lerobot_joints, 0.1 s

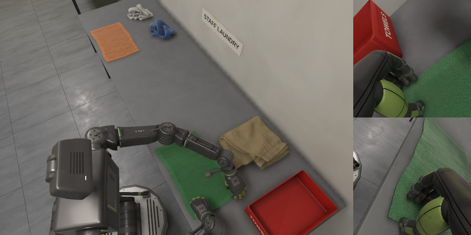R joints 72 41 -78 93 109 -70 -62, 438 -95 17, 0 2 -100, -29 96 2, 32, tips 15 23 124, 21 71 125, 4 70 125, -12 72 122, -28 74 110. L joints 77 7 -77 46 95 -57 -38, 624 -33 17, 2 -1 -100, -36 93 -2, 33, tips 14 -22 124, 21 -71 125, 4 -71 125, -13 -71 122, -28 -74 109. Torso joints 328. Base. Camera 360 -273 1166, 4 53 -85, 99 -15 -4
{"right_j1.pos": 72.0, "right_j2.pos": 40.6, "right_j3.pos": -78.0, "right_j4.pos": 93.5, "right_j5.pos": 109.0, "right_j6.pos": -70.0, "right_j7.pos": -61.6, "right_grip.pos": 34, "right_thumb_x.pos": 15.4, "right_thumb_y.pos": 23.2, "right_thumb_z.pos": 124.3, "right_index_x.pos": 20.8, "right_index_y.pos": 70.8, "right_index_z.pos": 125.0, "right_middle_x.pos": 4.1, "right_middle_y.pos": 70.4, "right_middle_z.pos": 125.3, "right_ring_x.pos": -12.0, "right_ring_y.pos": 72.1, "right_ring_z.pos": 121.6, "right_little_x.pos": -27.6, "right_little_y.pos": 73.8, "right_little_z.pos": 109.6, "left_j1.pos": 77.4, "left_j2.pos": 6.8, "left_j3.pos": -77.1, "left_j4.pos": 45.7, "left_j5.pos": 94.8, "left_j6.pos": -56.7, "left_j7.pos": -38.1, "left_grip.pos": 35, "left_thumb_x.pos": 14.4, "left_thumb_y.pos": -22.4, "left_thumb_z.pos": 124.2, "left_index_x.pos": 21.0, "left_index_y.pos": -70.7, "left_index_z.pos": 125.2, "left_middle_x.pos": 4.0, "left_middle_y.pos": -70.9, "left_middle_z.pos": 125.4, "left_ring_x.pos": -12.8, "left_ring_y.pos": -71.2, "left_ring_z.pos": 121.8, "left_little_x.pos": -27.8, "left_little_y.pos": -73.7, "left_little_z.pos": 109.5, "t1.pos": 328.0, "forward.pos": 0.0, "left.pos": 0.0, "turn_left.pos": 0.0}

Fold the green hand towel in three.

{"right_j1.pos": 71.7, "right_j2.pos": 40.4, "right_j3.pos": -78.2, "right_j4.pos": 93.1, "right_j5.pos": 108.9, "right_j6.pos": -69.9, "right_j7.pos": -61.9, "right_grip.pos": 35, "right_thumb_x.pos": 14.4, "right_thumb_y.pos": 22.2, "right_thumb_z.pos": 124.4, "right_index_x.pos": 20.8, "right_index_y.pos": 70.8, "right_index_z.pos": 126.0, "right_middle_x.pos": 4.1, "right_middle_y.pos": 71.5, "right_middle_z.pos": 125.0, "right_ring_x.pos": -12.1, "right_ring_y.pos": 72.7, "right_ring_z.pos": 121.6, "right_little_x.pos": -27.6, "right_little_y.pos": 73.7, "right_little_z.pos": 109.6, "left_j1.pos": 77.1, "left_j2.pos": 6.4, "left_j3.pos": -77.0, "left_j4.pos": 44.8, "left_j5.pos": 94.9, "left_j6.pos": -56.8, "left_j7.pos": -38.8, "left_grip.pos": 35, "left_thumb_x.pos": 14.8, "left_thumb_y.pos": -22.3, "left_thumb_z.pos": 124.3, "left_index_x.pos": 21.0, "left_index_y.pos": -71.1, "left_index_z.pos": 125.7, "left_middle_x.pos": 4.0, "left_middle_y.pos": -71.2, "left_middle_z.pos": 125.6, "left_ring_x.pos": -12.8, "left_ring_y.pos": -71.2, "left_ring_z.pos": 121.8, "left_little_x.pos": -27.8, "left_little_y.pos": -73.7, "left_little_z.pos": 109.5, "t1.pos": 327.7, "forward.pos": 0.1, "left.pos": 0.0, "turn_left.pos": 0.0}
